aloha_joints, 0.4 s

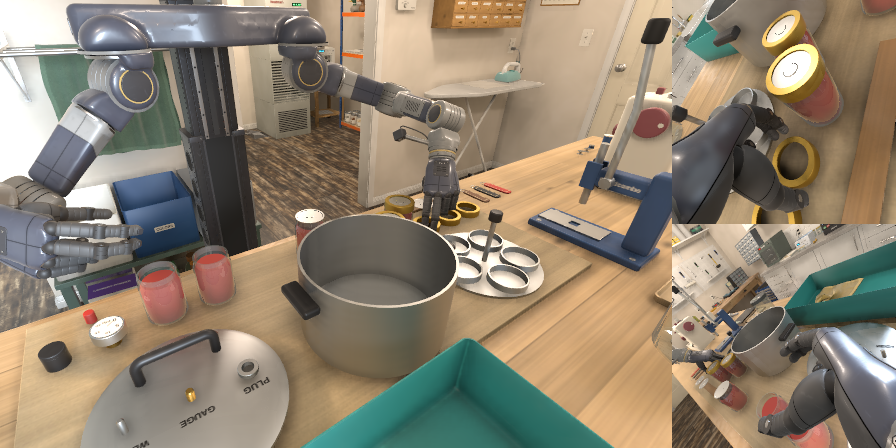R joints 72 52 -47 76 113 -94 9, 455 -297 205, -25 90 -35, 96 26 0, 79, tips 15 0 125, 24 94 126, 6 94 125, -10 40 66, -21 39 60. L joints 78 71 -89 93 91 -61 -35, 476 310 39, -1 1 -100, -71 70 1, 74, tips 15 -2 125, 24 -91 126, 6 -91 125, -10 -40 66, -21 -39 59. Torso joints 590. Base. Camera 966 -279 450, -72 48 -50, 55 83 0
[1.361, 1.236, -1.549, 1.621, 1.587, -1.067, -0.613, 0.77, 0.015, -0.002, 0.125, 0.024, -0.091, 0.126, 0.006, -0.091, 0.125, -0.010, -0.040, 0.066, -0.021, -0.039, 0.059, 1.252, 0.911, -0.824, 1.335, 1.976, -1.640, 0.159, 0.83, 0.015, 0.000, 0.125, 0.024, 0.094, 0.126, 0.006, 0.094, 0.125, -0.010, 0.040, 0.066, -0.021, 0.039, 0.060, 0.590, 0.000, 0.000, 0.000]

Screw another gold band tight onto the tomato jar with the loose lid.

[1.362, 1.221, -1.577, 1.608, 1.578, -1.040, -0.630, 0.47, 0.015, -0.013, 0.125, 0.024, -0.079, 0.126, 0.006, -0.081, 0.125, -0.010, -0.040, 0.066, -0.022, -0.040, 0.059, 1.251, 0.910, -0.825, 1.334, 1.975, -1.639, 0.157, 0.82, 0.015, 0.000, 0.125, 0.024, 0.094, 0.126, 0.006, 0.094, 0.125, -0.010, 0.040, 0.066, -0.021, 0.039, 0.060, 0.590, 0.000, 0.000, 0.000]
